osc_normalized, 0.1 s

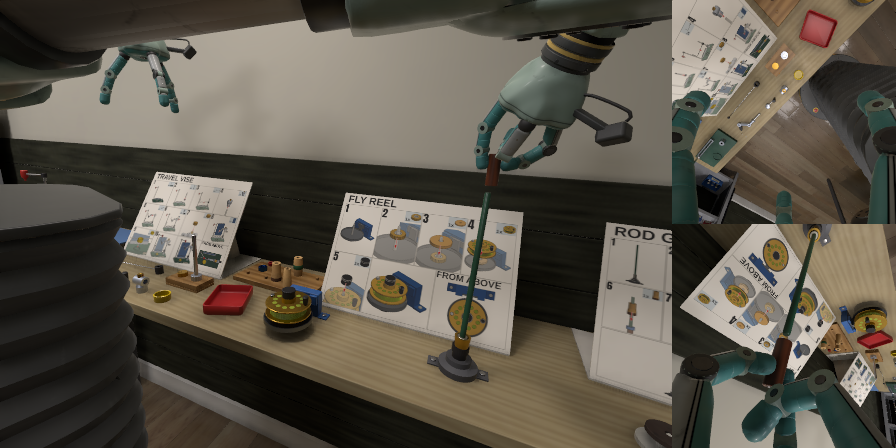R 605 -417 367, 40 46 -80, -69 72 7, 19, tips 0 -17 136, -18 -10 95, -11 9 149. L 373 256 458, 0 0 -100, 0 -100 0, 142, tips 0 82 147, 71 -41 147, -71 -41 147. Base. Camera 102 -532 378, 75 62 -24, 65 -76 5

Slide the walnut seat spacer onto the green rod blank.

[0.000, 0.001, -0.016, 0.000, 0.000, 0.000, 0.78, 0.000, 0.000, 0.000, 0.000, 0.000, 0.000, 0.000, 0.000, 0.000, 0.000, 0.000, 0.000, 0.000, 0.000, 0.000, -1.00, 0.000, 0.000, 0.000, 0.000, 0.000, 0.000, 0.000, 0.000, 0.000, 0.000, 0.000, 0.000]
